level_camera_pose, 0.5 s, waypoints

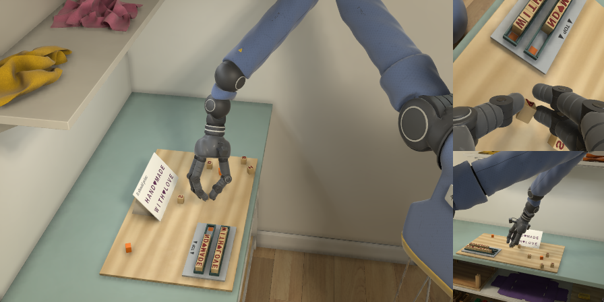R -47 1043 1294, -10 90 -43, -92 -25 -30, 9, tips 0 -16 176, 15 14 177, -15 17 178. Base. Camera 1920, 0 57 82, 100 -1 0
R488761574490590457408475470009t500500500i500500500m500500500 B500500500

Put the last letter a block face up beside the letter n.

R488761576490556418408462486000t500503499i500501500m500494498
